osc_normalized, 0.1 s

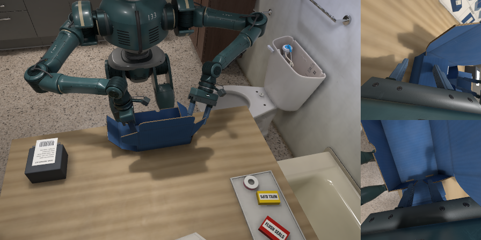R 461 -82 81, 6 18 -98, 100 -4 6, 36. L 493 168 101, 55 -39 -74, -1 -88 47, 64. Base. Camera 1167 -98 924, -63 19 -75, 24 97 4

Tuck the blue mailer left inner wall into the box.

[-0.003, 0.004, -0.012, 0.002, -0.001, 0.006, 0.73, 0.000, 0.000, 0.000, 0.000, 0.000, 0.000, -0.16, 0.000, 0.000, 0.000]
